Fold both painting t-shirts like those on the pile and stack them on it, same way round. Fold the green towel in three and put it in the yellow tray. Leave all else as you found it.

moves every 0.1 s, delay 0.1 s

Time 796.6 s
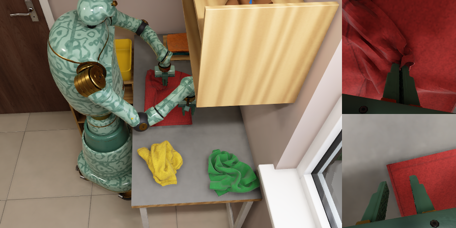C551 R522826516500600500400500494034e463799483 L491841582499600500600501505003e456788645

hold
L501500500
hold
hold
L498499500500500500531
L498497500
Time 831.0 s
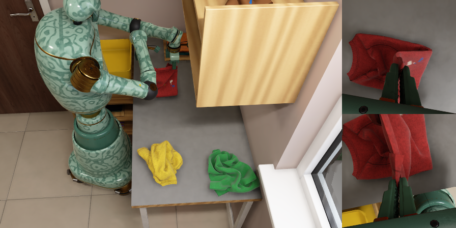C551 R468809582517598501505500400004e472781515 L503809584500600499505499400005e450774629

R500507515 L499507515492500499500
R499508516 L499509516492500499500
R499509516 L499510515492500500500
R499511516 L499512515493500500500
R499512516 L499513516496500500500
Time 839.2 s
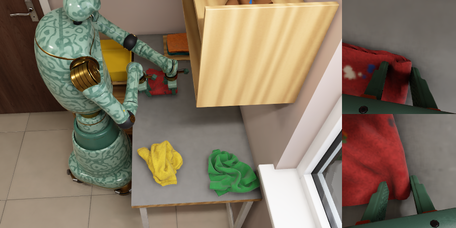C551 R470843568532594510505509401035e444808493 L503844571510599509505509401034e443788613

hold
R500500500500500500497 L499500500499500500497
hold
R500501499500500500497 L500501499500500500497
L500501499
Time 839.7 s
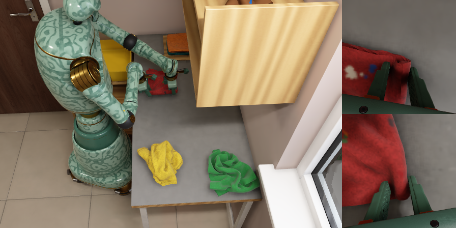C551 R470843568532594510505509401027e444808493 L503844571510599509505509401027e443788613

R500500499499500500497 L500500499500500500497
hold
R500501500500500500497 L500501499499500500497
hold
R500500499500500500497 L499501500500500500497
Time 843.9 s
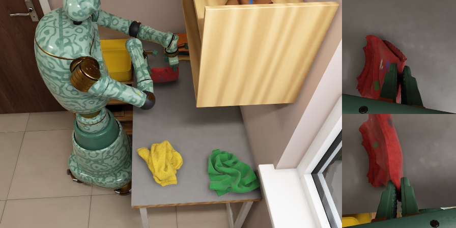C551 R471809576533594512515507401008e469788506 L505809581512599509516507401008e450776625

R505479501499493499500 L503478510499493499500
R504483501500494499500 L503483509499494499500
R503487501500496499500 L502488507499496500500
R502493500 L501493504500498500500
hold
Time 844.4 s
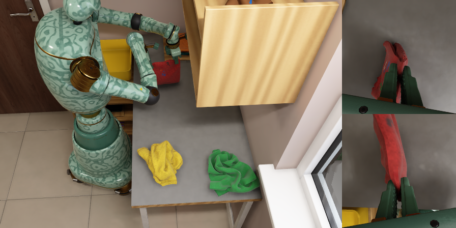C551 R474800576533593514525506403008e474780507 L506800585512599508525505403008e453767631

hold
hold
hold
hold
hold
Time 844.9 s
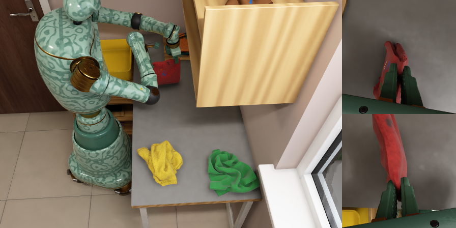C551 R474800576533593514525505403008e475780507 L506800585512599509525505403008e453767632

hold
hold
hold
hold
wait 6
R501497499498497499500 L500496502498497499500
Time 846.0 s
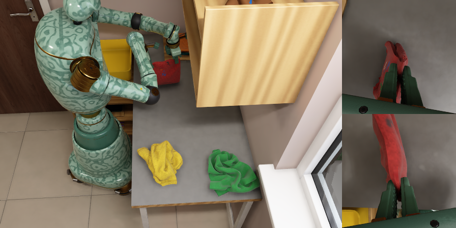C551 R474800576533593514525505403008e475780507 L506800585512599509525505403008e453767632

R503493498496495497500 L500493504496495498500
R505488498494492496500 L501489507494492497500
R506486497492490496500 L502486509493490496500
R507485497492489496500 L502485509492489495500
R507485496492489496500 L502485510491489495500
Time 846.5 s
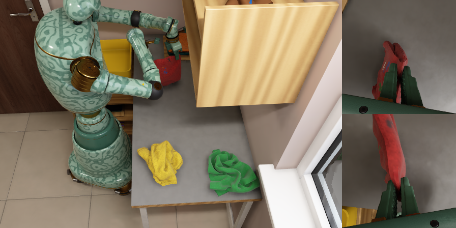C551 R476795575537592509538494408008e479772508 L507795588517599501538495407008e452766636

R508485496491489496500 L502486509491489495500
R508486497491489496500 L502487508492489496500
R508488497492489495500 L501488507492489496500
R509488497492489495500 L501488507492489495500e493506509
R509489497492489495500 L501489506491489495500
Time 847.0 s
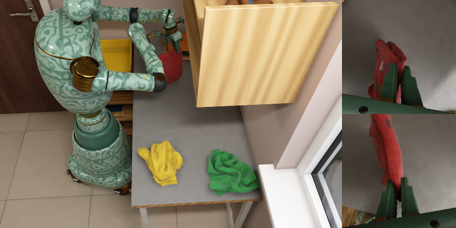C551 R481788574543590503555476420008e484760508 L508788593526596490554477419008e448767644

R509490497492489495500 L501490506492489495500
R509490497493489493500 L502491505494489493500
R510490498495490492500 L502491505495489491500
R510491498496490491500 L502491506495490491500
R511491498496489490500 L502491506495490491500
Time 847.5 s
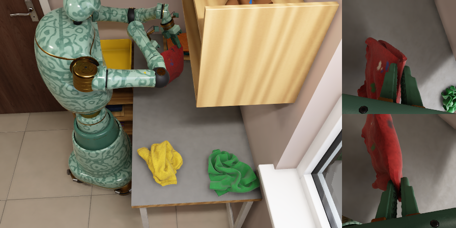C551 R486783572554584501565460436008e486752508 L509783596541590484565459436008e444770648

R511491498496489490500 L502492505496490491500
R510491498496490491500 L502492505496489490500
R511492498495490491500 L501492505496489490500
R511492499495490491500 L501492505495490491500
R511492499496490490500e501501492 L502492505495490491500e492511499
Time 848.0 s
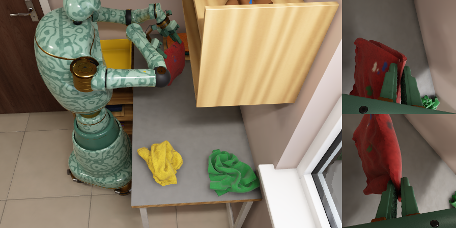C551 R492778571567574507568443453008e487747504 L511778599558580487567443453008e440775651

R511493499496490490500e500506491 L502493505496490490500
R511494499496489491500 L501493504496489490500
R511494499495489491500 L501493504496489491500
R512494499495490490500e500507488 L501494504496490491500
R511495500496490491500e498513488 L501496503496490491500
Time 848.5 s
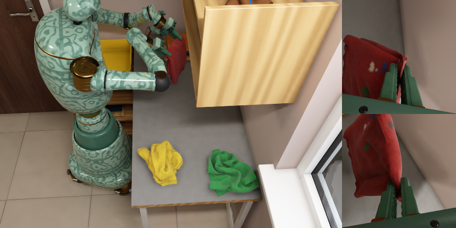C551 R499775571577562515564428472008e487749499 L512775602573568493564429471008e436780651

R509497499497492493500e498512488 L501497502496492492500
R506497499498494494500 L500497501497494494500
hold
L500499500500499499500
L500500500
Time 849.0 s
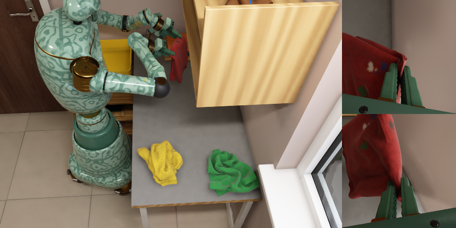C551 R502773571581555521559421482008e487753494 L512773603580560498559421482008e433784650

R500500500
hold
hold
hold
hold
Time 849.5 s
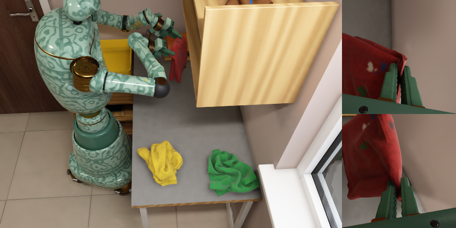C551 R502774571581555521559421481008e487753494 L512773603580560499559421482008e433784650

hold
hold
hold
hold
hold
B500500502
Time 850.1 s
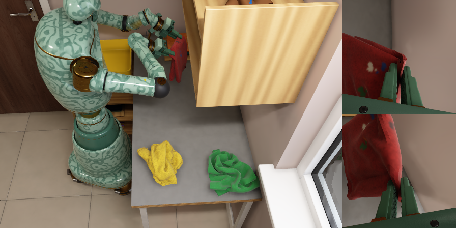C551 R502774571581555521559421481008e487753494 L512773603580560499559421482008e433784650

B503498511
B508495526
B513491542
B516489556
B519488563
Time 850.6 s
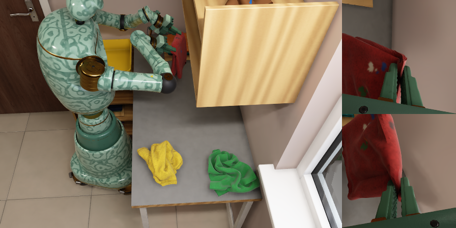C551 R504774580578555528560421487008e494753500 L511773613580560506560421487008e429784652

B520488566
B519488563
B516490554
B512492541
B507495524
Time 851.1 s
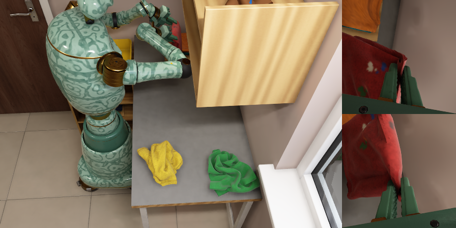C551 R506774603570555545562421501008e513753524 L505774637576560523562421501008e416784657

hold
hold
hold
hold
hold
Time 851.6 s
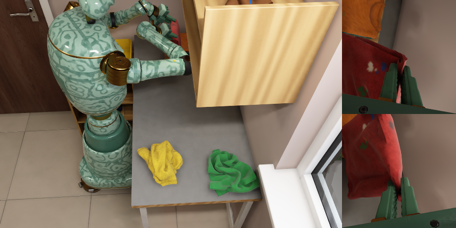C551 R505774606569555547562421502008e516753528 L504773639576560526562421502008e414784657

hold
hold
hold
hold
hold
hold
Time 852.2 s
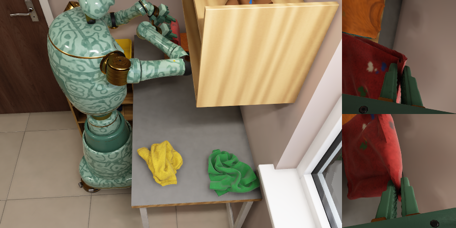C551 R505774606569555547562421502008e516753528 L504773639576560525562421502008e414784657

R501499504500500499500 L501499504500500499500
R504499510500499498500e496509504 L504499510500500498500
R507500516500499498500e493516506 L507499517500499497500
R509500520501499497500e492516508 L509499521501499497500
R510499522501499496500e492516509 L510500522501499497500
R510499522501499496500e490518509 L510500522501499496500
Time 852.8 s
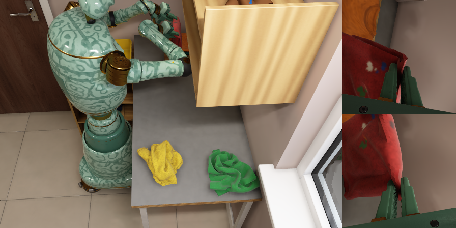C551 R508774612570553547559419502008e514758531 L507773646578557526559419502008e412783659

R511500521501499496500 L511499521501499495500
R512500521501499496500 L511499521501499496500
R513500521501498495500 L512500521500499496500
R514500520501498495500 L513500520500499496500
R514500520501498496500 L514500520501499496500
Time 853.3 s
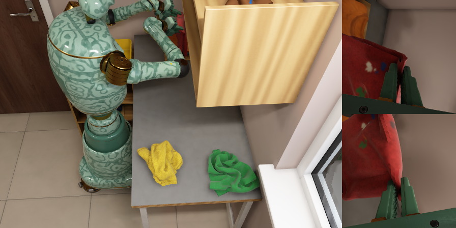C551 R515774624573548549553415503008e509765536 L513774657581552528553416503008e409781662

R514500519501499496500 L514500519501499495500
R515500519501499496500 L514501518501499495500
R515501518501498496500 L515501518501499496500
R515501517502498496500e496502506 L516501517501499496500
R516501517502499495500 L516501516501499496500
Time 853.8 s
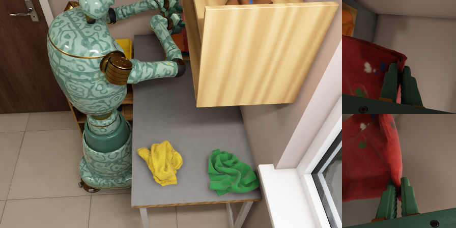C551 R523775634575542551547412503008e505768540 L522775668584545531547412502008e411780662

R517501517501499496500 L517501516500499496500
R517501516500499497500 L517501516500499496500
R519502515500500497500 L518502515500500497500
R519503514501500497500e489508509 L519503513500500497500
R518504513501499497500e489508508 L519504513500500497500
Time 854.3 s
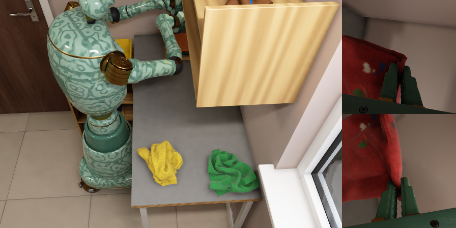C551 R533776643577537552542409503008e502769545 L531776677586540532542409502008e416777661

R519504512501499497500 L519504512501500497500
R520503512501500497500 L519504512501500497500
R520504512500500497500 L520505511500500497500
R519504511500499497500 L520505510500500497500
R519504510501499497500 L519504509
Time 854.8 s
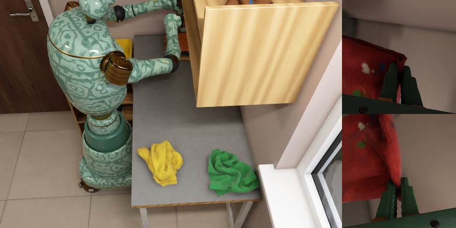C551 R544779650579533552537407502008e497770550 L542779684588536532537407502008e423773658

R516503508501500498500 L516503507500500498500
R512502505 L512502504500500498500
R505500502500500499500 L506501501
hold
hold
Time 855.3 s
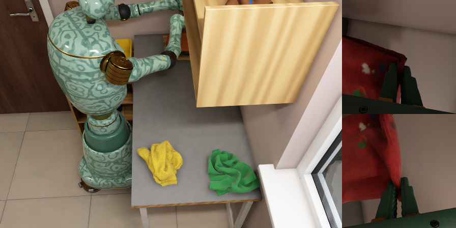C551 R552781654580531552535406502008e495768554 L550781687589533532534406502008e430768655

hold
R500499500
hold
hold
L499498500
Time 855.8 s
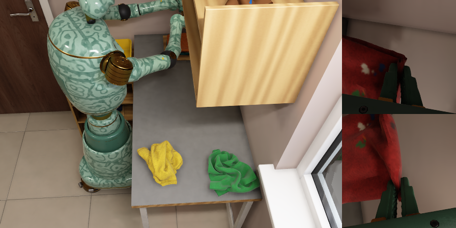C551 R552781654580530552534406502008e495768554 L550781687589533532534406502008e430768655

hold
hold
L499499499
hold
hold
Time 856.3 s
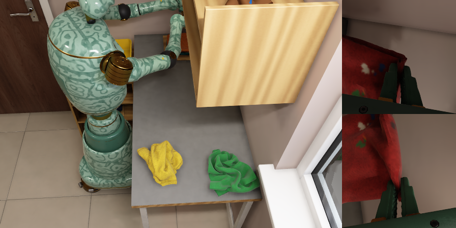C551 R552781654580530552534406502008e495768554 L550780687589533532534406502008e430768655

hold
hold
hold
hold
hold
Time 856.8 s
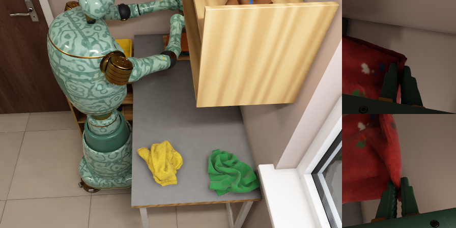C551 R552781654580530552534406502008e495768554 L550780687589533532534406502008e430768655

R498503499 L498503500
R497507499500500501500 L497507500500500501500
R495512499 L495512499
R493514500500500502500 L493515499500500502500
R491516499500500503500 L491516499500500503500
R490514499500500503500e499506498 L490514499500500503500
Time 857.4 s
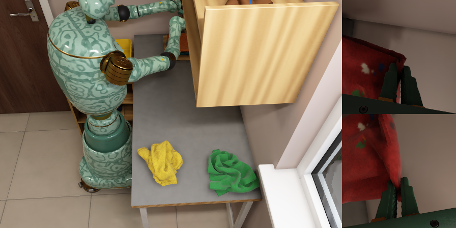C551 R550786654579532552536407502008e493770554 L548786687588535532536407502008e428771655

R488514499500500503500e499506497 L488514499500500503500
R487513499500500503500e498506498 L487513499499500503500
R485512499500500503500 L486511499499500503500
R485511498500500503500 L485511498500500503500
R485510499500500504500 L485511499500500503500
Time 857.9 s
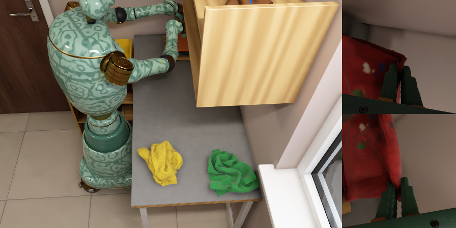C551 R544793653577537552542409502008e492774553 L542793687586540532542409502008e423775657

R485511499499500504500 L485511499500500503500
R484510499500500503500 L485511499500500504500
R485511498500500503500 L485511499500500504500
R485511498500500503500 L485511499499500503500
R485511499500500503500 L486511499499500503500
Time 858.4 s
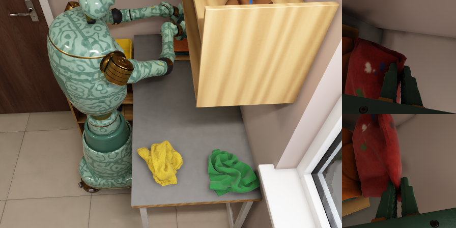C551 R536800653575542552547412502008e490777552 L534799687583546532548412502008e416779660

R485511499500500503500 L486510499500500503500
R485510499500500503500 L485511499500500503500
R485510499499500503500 L485511498500500503500
R485511499499500503500 L485511499500500503500
R485511499500500503500e497503499 L485510499500500503500
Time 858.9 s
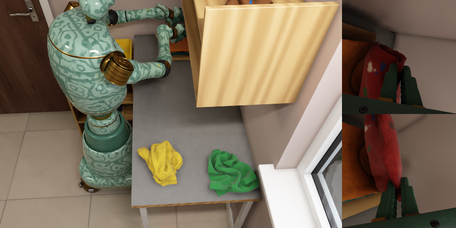C551 R528806653572546552552415503008e487781552 L526805686580550532552415502008e410782661

R485510498500500504500 L485510499499500503500
R485510498500500504500 L485510498499500503500
R484511499500500503500 L484511499500500504500
R485510499500500503500 L485511499500500504500
R485510499500500503500 L485511499500500503500
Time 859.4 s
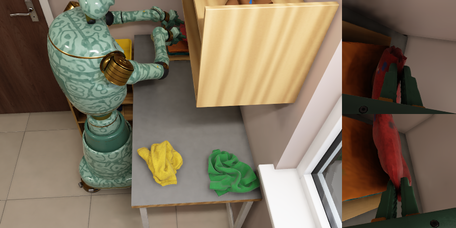C551 R520812652569550552558418503008e484783552 L518811686577555532557418503008e403784663

R485511498500500504500 L485511499500500503500
R485511499500499504500 L485511499500500504500
R485511499499499504500 L485512499499500504500
R485512499499500504500 L485512498499500504500
R485511499500500504500 L485511498500500504500
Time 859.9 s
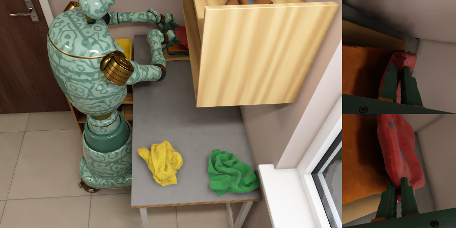C551 R512818652565555552563422504008e481787551 L510818685574560531562422503008e397785664

R485511499500500504500 L485511499500500504500
R485511498500500503500 L486511499500500504500
R486511498500500503500 L486511499500500504500
R488509499500500503500 L488509499500500503500
R491506500500500502500e498500501 L492506499499500502500
